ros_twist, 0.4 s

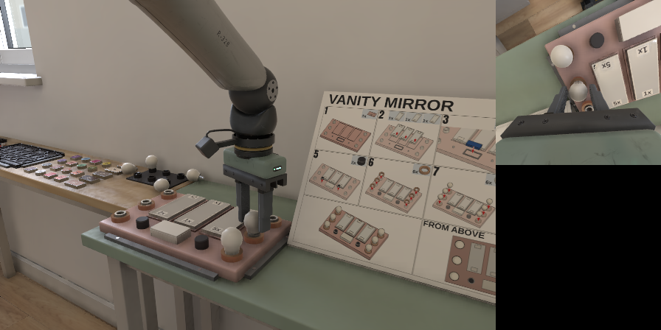R 573 182 781, 0 0 -100, -54 84 0, 43. Base. Camera 489 -390 1061, 12 95 -30, 99 -13 -1

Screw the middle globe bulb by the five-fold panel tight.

twist: {linear: {x: 0.001, y: 0.001, z: -0.001}, angular: {x: 0.00, y: 0.00, z: 0.01}}
gripper: {position: 0.028}
cmd_vel: {linear: {x: 0.000, y: 0.000}, angular: {z: 0.000}}
